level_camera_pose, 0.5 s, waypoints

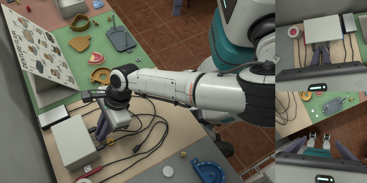R 119 460 666, 0 100 0, 6 0 100, 128. L -133 667 267, -37 91 -20, -47 1 88, 12. Camera 1501, -2 84 54, 100 2 0
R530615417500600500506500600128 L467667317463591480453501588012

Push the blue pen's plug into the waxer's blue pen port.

L464666315461589479453500588000
